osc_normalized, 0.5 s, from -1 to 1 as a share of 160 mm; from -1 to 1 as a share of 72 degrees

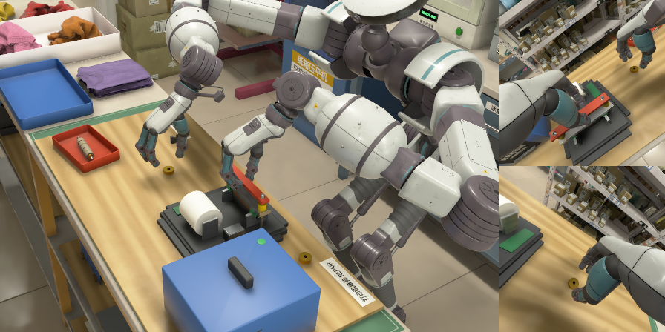R 751 -113 920, -1 -1 -100, 100 -3 -1, 50, tips 22 23 154, 30 93 155, 6 93 154. L 674 133 981, -3 -6 -100, -98 17 2, 15, tips 24 -39 156, 29 -76 156, 4 -72 154. Base. Camera 1303 1100 1815, -46 -68 -57, -84 54 3

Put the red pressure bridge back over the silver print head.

[0.000, 0.000, 0.000, 0.000, 0.000, 0.000, 0.16, 0.000, 0.000, 0.000, 0.000, 0.000, 0.000, 0.000, 0.000, 0.000, -0.003, 0.000, -0.036, 0.000, 0.000, 0.000, 0.99, 0.000, 0.000, 0.000, 0.000, 0.000, 0.000, 0.000, 0.000, 0.000, 0.000, 0.000, 0.000]
